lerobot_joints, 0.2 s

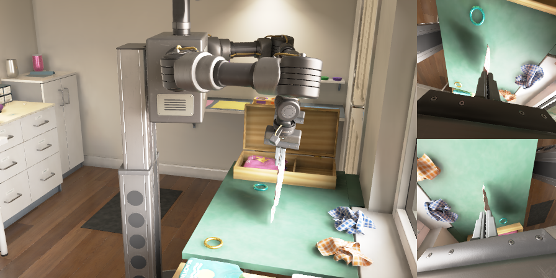R joints 95 39 -106 132 -63 -4 103, 388 -175 248, -3 25 -97, -98 21 8, 2. L joints 93 17 -101 109 -67 7 80, 437 52 249, -14 -22 -97, 97 -20 -9, 2. Torso joints 801. Base. Camera 209 -1473 742, -4 95 -31, 100 4 1
{"right_j1.pos": 95.2, "right_j2.pos": 38.9, "right_j3.pos": -106.1, "right_j4.pos": 131.9, "right_j5.pos": -63.0, "right_j6.pos": -4.0, "right_j7.pos": 103.1, "right_grip.pos": 2, "left_j1.pos": 92.6, "left_j2.pos": 17.3, "left_j3.pos": -100.8, "left_j4.pos": 108.6, "left_j5.pos": -66.8, "left_j6.pos": 6.7, "left_j7.pos": 80.5, "left_grip.pos": 2, "t1.pos": 801.4, "forward.pos": 0.0, "left.pos": 0.0, "turn_left.pos": 0.0}

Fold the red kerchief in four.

{"right_j1.pos": 93.2, "right_j2.pos": 39.0, "right_j3.pos": -106.6, "right_j4.pos": 129.5, "right_j5.pos": -62.3, "right_j6.pos": -4.6, "right_j7.pos": 100.3, "right_grip.pos": 3, "left_j1.pos": 91.1, "left_j2.pos": 16.9, "left_j3.pos": -101.6, "left_j4.pos": 106.2, "left_j5.pos": -66.1, "left_j6.pos": 6.4, "left_j7.pos": 78.3, "left_grip.pos": 3, "t1.pos": 801.5, "forward.pos": -0.2, "left.pos": 0.0, "turn_left.pos": 0.0}
